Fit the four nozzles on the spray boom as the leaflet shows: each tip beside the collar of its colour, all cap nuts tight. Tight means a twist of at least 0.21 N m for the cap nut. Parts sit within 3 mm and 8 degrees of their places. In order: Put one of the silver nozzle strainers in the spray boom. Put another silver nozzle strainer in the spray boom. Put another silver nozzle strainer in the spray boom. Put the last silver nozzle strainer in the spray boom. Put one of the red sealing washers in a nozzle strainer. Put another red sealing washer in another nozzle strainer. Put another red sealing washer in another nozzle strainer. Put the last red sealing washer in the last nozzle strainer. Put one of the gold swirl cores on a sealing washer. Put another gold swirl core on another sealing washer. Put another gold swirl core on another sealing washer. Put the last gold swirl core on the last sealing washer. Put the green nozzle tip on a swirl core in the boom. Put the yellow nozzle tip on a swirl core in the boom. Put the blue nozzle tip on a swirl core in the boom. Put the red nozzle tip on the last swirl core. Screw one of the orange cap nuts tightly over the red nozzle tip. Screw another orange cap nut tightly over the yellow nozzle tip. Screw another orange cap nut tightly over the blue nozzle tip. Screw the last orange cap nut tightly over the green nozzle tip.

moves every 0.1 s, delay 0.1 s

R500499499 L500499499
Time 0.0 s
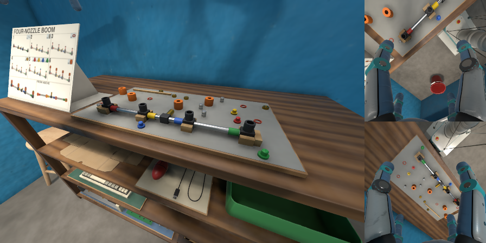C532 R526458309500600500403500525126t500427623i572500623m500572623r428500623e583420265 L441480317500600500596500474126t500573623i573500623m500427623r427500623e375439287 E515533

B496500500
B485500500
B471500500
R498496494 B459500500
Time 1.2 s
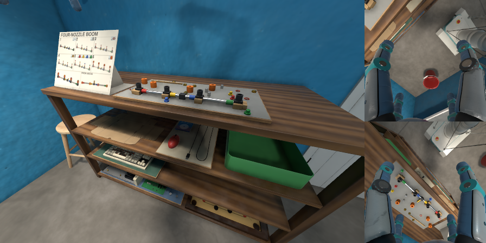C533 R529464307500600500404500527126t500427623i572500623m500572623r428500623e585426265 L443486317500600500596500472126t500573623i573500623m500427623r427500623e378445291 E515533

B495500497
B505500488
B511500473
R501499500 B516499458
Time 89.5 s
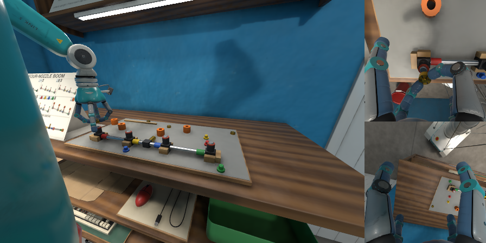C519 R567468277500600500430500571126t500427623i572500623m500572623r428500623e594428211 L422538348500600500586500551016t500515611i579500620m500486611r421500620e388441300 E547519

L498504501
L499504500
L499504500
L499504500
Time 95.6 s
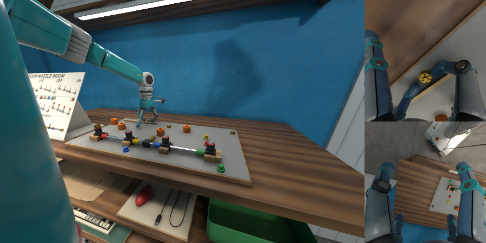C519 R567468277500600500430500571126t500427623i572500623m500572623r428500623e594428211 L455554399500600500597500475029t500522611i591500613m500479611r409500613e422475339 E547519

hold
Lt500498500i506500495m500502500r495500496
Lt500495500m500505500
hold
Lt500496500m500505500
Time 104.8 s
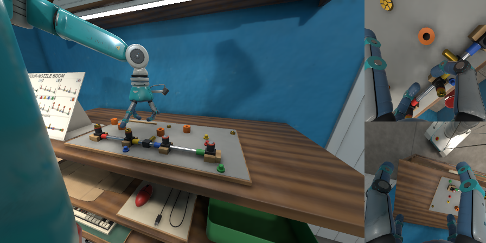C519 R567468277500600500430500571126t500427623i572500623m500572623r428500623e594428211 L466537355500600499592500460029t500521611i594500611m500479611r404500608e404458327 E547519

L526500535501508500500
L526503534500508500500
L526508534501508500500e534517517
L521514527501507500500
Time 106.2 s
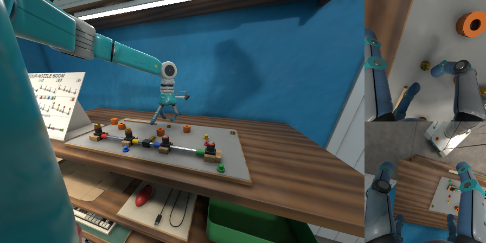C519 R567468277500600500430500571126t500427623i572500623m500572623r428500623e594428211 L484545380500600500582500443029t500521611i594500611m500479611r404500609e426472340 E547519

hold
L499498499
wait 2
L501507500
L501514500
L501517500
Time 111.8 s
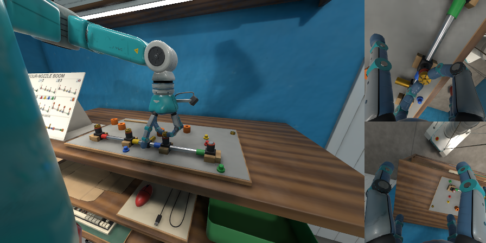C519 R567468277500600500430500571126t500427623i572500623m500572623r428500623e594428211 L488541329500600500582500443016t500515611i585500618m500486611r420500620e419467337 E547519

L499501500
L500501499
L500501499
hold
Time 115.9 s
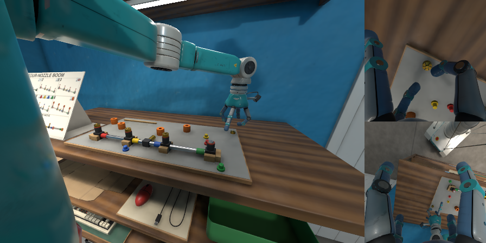C519 R567467277500600500430500571126t500427623i572500623m500572623r428500623e594428211 L554544363500600500582500443029t500521611i592500612m500479612r404500608e488482334 E547519

L501509497
L500513499
L500515499
L499513499
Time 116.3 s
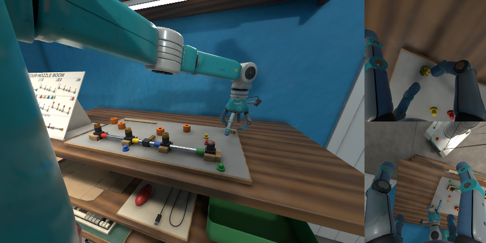C519 R567467277500600500430500571126t500427623i572500623m500572623r428500623e594428211 L555549362500600500582500443029t500521611i592500612m500479612r404500608e489484333 E547519

L499510499
L499506500
hold
hold
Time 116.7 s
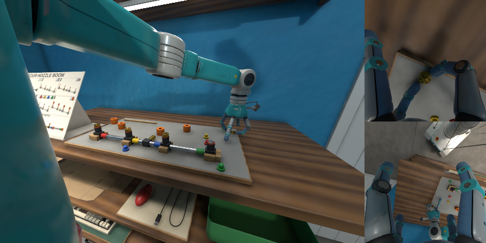C519 R567467277500600500430500571126t500427623i572500623m500572623r428500623e594428211 L555553362500600500583500443029t500521611i592500612m500479612r404500608e489487332 E547519

L500499499t500499500m500502500
Lt500495500m500506500
hold
Lt500495500m500506500
L499498499t500496500m500506499
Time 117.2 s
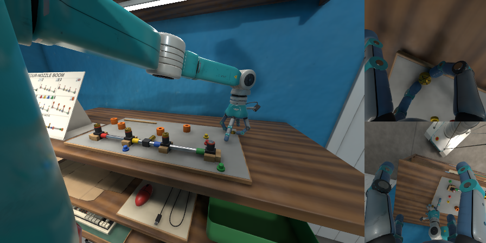C519 R567467277500600500430500571126t500427623i572500623m500572623r428500623e593428211 L555554362500600500582500443022t500518611i592500612m500482612r404500608e490487332 E547519

Lt500496500m500506499
Lt500500499m500503498
Lt500498497i502500498m500506495r502500502
Li499500501r505500504
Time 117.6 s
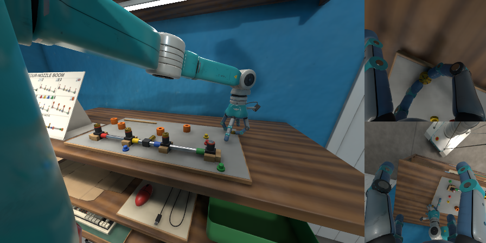C519 R567467277500600500430500571126t500427623i572500623m500572623r428500623e594428211 L555553362500600500583500443017t500515612i592500612m500485613r404500608e489487332 E547519

L499494499t500495497i497500502m500506496
L499487498i497500502m500505498r505500504
L496479495i497500502r505500504
L493473491i495500503r505500504
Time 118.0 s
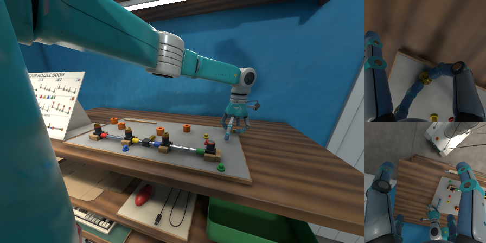C519 R567467277500600500430500571126t500427623i572500623m500572623r428500623e593428211 L555551362500600500583500443016t500516611i589500615m500486611r408500612e489486332 E547519

L487472484i495500503m500506497r506500504
L481474476i495500503r506500504
L476479471499500500500i495500503r506500504
L473483467i496500502r506500503
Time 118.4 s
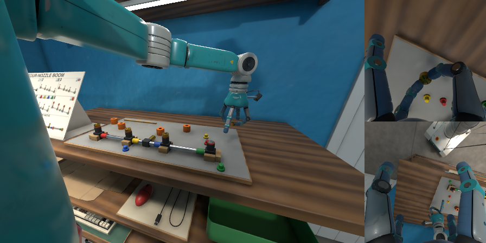C519 R567467277500600500430500571126t500427623i572500623m500572623r428500623e593428211 L550540355500600501582500443016t500515611i584500617m500486611r415500616e479479338 E547519

L472488466
L472491465
L472494464
L472496464
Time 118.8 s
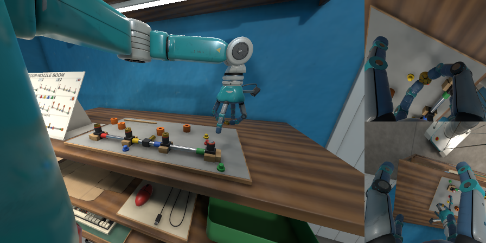C519 R567467277500600500430500571126t500427623i572500623m500572623r428500623e594428211 L538535341500600501582500443016t500515611i580500620m500486611r421500620e465475342 E547519

L472497465
L472497465
L475500469499500500500
L480505475
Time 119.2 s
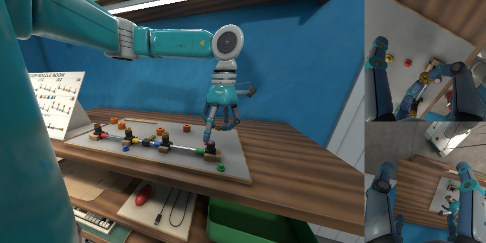C519 R567467277500600500430500571126t500427623i572500623m500572623r428500623e594428211 L526534326500600501582500443016t500515611i580500620m500486611r421500620e456474344 E547519

L488505485
L495502493
hold
hold
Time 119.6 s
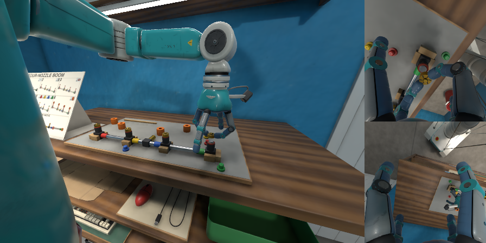C519 R567467277500600500430500571126t500427623i572500623m500572623r428500623e594428211 L521536319500600500582500443016t500515611i580500620m500486611r421500620e453474344 E547519

hold
L500500501
L500501502
L501503503
L501503503e500500500
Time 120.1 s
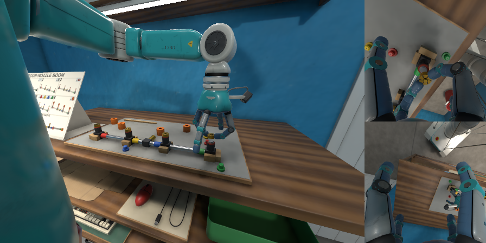C519 R567467277500600500430500571126t500427623i572500623m500572623r428500623e594428211 L521537319500600500582500443016t500515611i580500620m500486611r421500620e453475344 E547519

L500504501e500499500
L500504500
L499504500
L499502500
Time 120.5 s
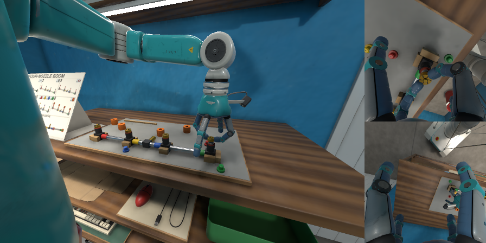C519 R567468277500600500430500571126t500427623i572500623m500572623r428500623e594428211 L522540320500600500582500443016t500515611i580500620m500486611r421500620e453476344 E547519

L499502499
L500502499
L500502499
L499502500
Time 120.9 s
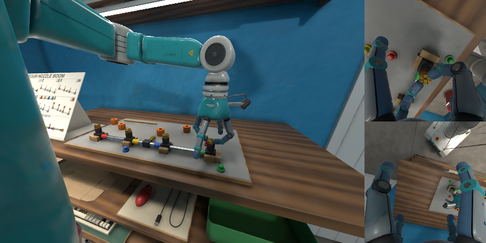C519 R567468277500600500430500571126t500427623i572500623m500572623r428500623e594428211 L522541320500600500582500443016t500515611i580500620m500486611r421500620e453477344 E547519

L499501500
L499498499
hold
hold
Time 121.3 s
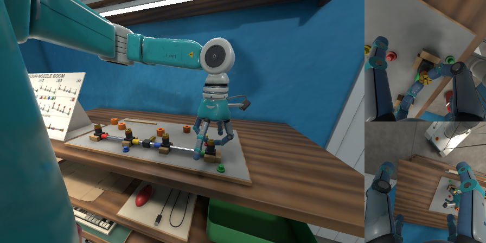C519 R567468277500600500430500571126t500427623i572500623m500572623r428500623e594428211 L522542320500600500582500443015t500515611i580500620m500486611r421500620e453477344 E547519

hold
hold
L500499500
Lt500498498i499500500m500505497
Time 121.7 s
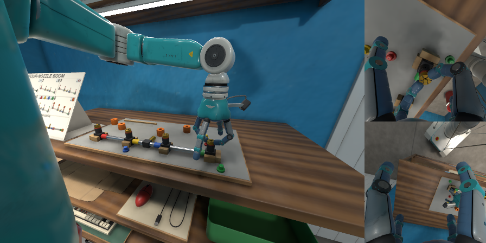C519 R567468277500600500430500571126t500427623i572500623m500572623r428500623e594428211 L522542320500600500582500443015t500515611i580500620m500486612r421500620e453477344 E547519

Lt500499499i499500500m500502499
Lt500501500i501500500m500499500
Lt500502500i501500500m500498500
Lt500504500m500496500
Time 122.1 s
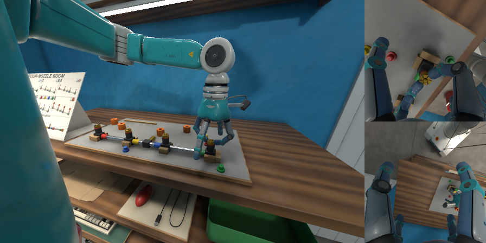C519 R567468277500600500430500571126t500427623i572500623m500572623r428500623e594428211 L522542320500600500582500443016t500516611i579500620m500486611r421500620e453477344 E547519

Lt500505500m500495500
Li507500495m500494500r492500496
Li511500493r488500493
Li513500492r487500492
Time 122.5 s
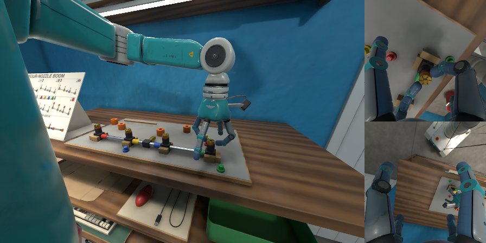C519 R567468277500600500430500571126t500427623i572500623m500572623r428500623e594428211 L522542320500600500582500443025t500520611i581500619m500482611r419500619e453477344 E547519

Li510500493r490500493
L499497499i506500495r494500495
L499491498500498500500r497500497
L501484496500495500500i503500497r498500498
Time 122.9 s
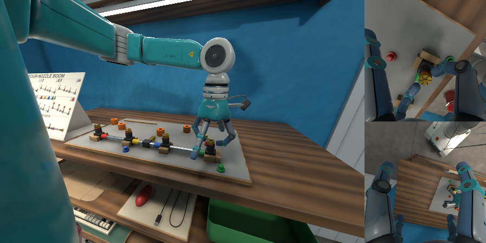C519 R567468277500600500430500571126t500427623i572500623m500572623r428500623e594428211 L522542320500600500582500443029t500521611i593500611m500479611r406500610e453477344 E547519

L505483487500493500500i502500498r497500497
L508488477500492500500r498500498
L509499473501491500500r498500498
L508510475500491500500i502500498
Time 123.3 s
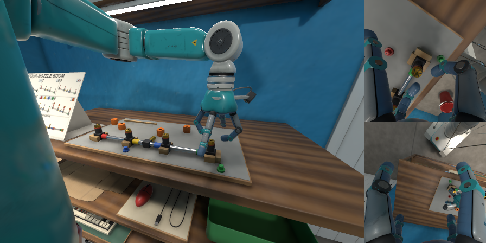C519 R567468277500600500430500571126t500427623i572500623m500572623r428500623e594428211 L524536315500600500587500451029t500521611i593500612m500479611r407500611e457475343 E547519

L505519482500493500500r498500498
L502522490500495500500i504500496
L501514495500497500500r498500498
L500504498r498500498
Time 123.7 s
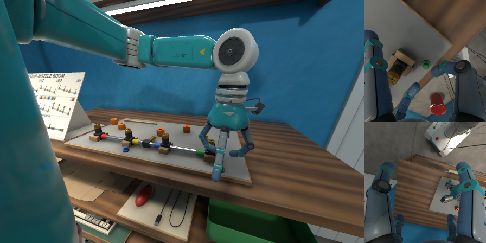C519 R567468277500600500430500571126t500427623i572500623m500572623r428500623e594428211 L526543307500600500592500461029t500521611i592500613m500479611r408500612e463480342 E547519

Lr498500498
hold
L499500500
L499506500r496500497
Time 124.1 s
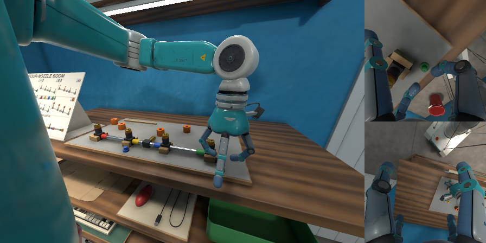C519 R567468277500600500430500571126t500427623i572500623m500572623r428500623e594428211 L527545307500600500592500462029t500521611i592500612m500479611r410500614e464481342 E547519

L498513500
L498517500
L499516500r497500497
L499512499r497500497
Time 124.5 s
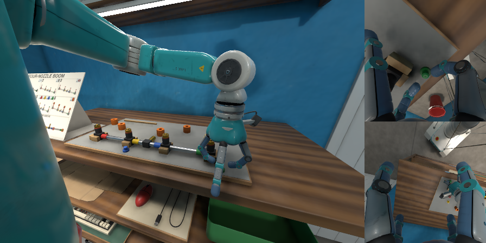C519 R567468277500600500430500571126t500427623i572500623m500572623r428500623e594428211 L526551307500600500593500462029t500521611i592500612m500479611r407500611e463484342 E547519

L499508499r497500497
Lr498500498
hold
hold
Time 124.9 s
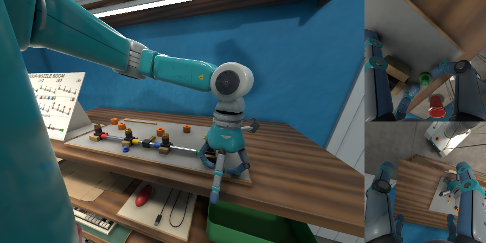C519 R567468277500600500430500571126t500427623i572500623m500572623r428500623e594428211 L526554307500600500592500462029t500521611i592500612m500479611r408500612e464487342 E547519

L500499500t500495501m500505500r496500496
hold
Lt500495500m500505500
L499499499t500496500m500506500
Lt500496500m500505500
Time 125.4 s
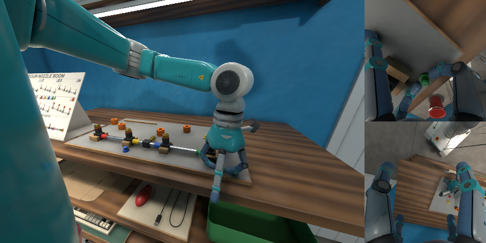C519 R567468277500600500430500571126t500427623i572500623m500572623r428500623e594428211 L526554307500600500593500462020t500516611i592500612m500483612r408500612e464487342 E547519

Lt500496500m500506500
Lt500499499m500503498r496500497
Lt500498497i501500499m500506496r499500499
Li498500501m500505495r502500501
Lt500495497i497500502m500507496r505500504
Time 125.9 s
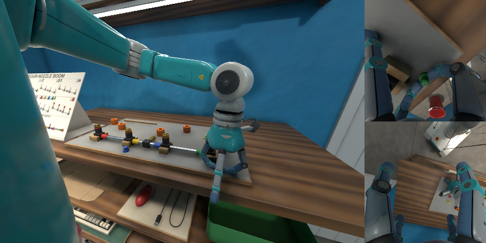C519 R567468277500600500430500571126t500427623i572500623m500572623r428500623e594428211 L526554307500600500593500462015t500515611i592500612m500486612r406500611e464487342 E547519

Li497500502m500506497r505500504
Li497500502r505500504
Lt500496498r506500504
hold
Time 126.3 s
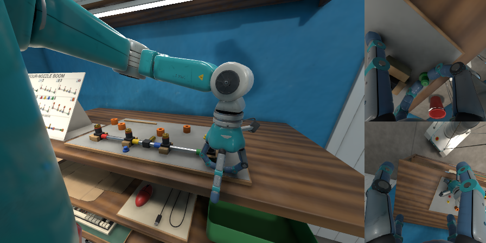C519 R567468277500600500430500571126t500427623i572500623m500572623r428500623e594428211 L526554307500600500593500462015t500514611i589500615m500486611r411500615e464486342 E547519

hold
Li499500501r503500502
L499497499
L499490499
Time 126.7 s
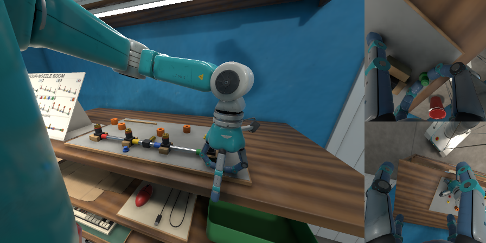C519 R567468277500600500430500571126t500427623i572500623m500572623r428500623e594428211 L526554307500600501593500462015t500514611i588500615m500486611r416500618e464486342 E547519

L499480501
L498471503
L496466508
L493464516
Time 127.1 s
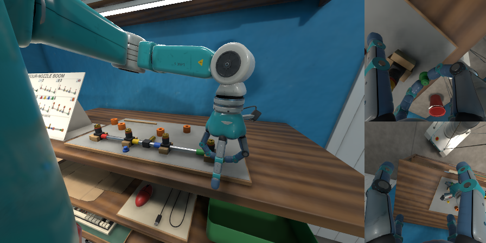C519 R567468277500600500430500571126t500427623i572500623m500572623r428500623e594428211 L526545308500600500592500462015t500514611i587500616m500486611r418500619e463482342 E547519

L491471521
L489482524
L491491519
L496497509e492495501
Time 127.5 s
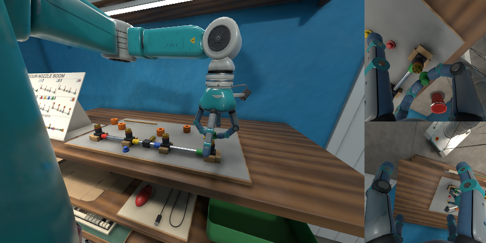C519 R567468277500600500430500571126t500427623i572500623m500572623r428500623e594428211 L522535317500600500592500462015t500514611i587500616m500486611r418500619e455475344 E547519

Le500497500
hold
L499499499
hold
hold
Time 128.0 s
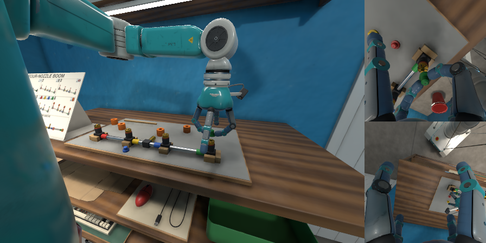C519 R567468277500600500430500571126t500427623i572500623m500572623r428500623e594428211 L521535319500600500592500462015t500514611i587500616m500486611r418500619e453474344 E547519

L500500501
L500502503
L500504503
L500504502
L499503501
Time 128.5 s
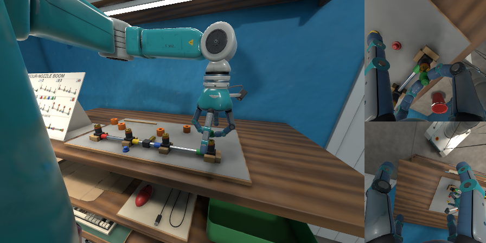C519 R567468277500600500430500571126t500427623i572500623m500572623r428500623e594428211 L521536320500600500592500462015t500514611i587500616m500486611r418500619e453474344 E547519

L499503500
L499503500
L500503499
L500502499
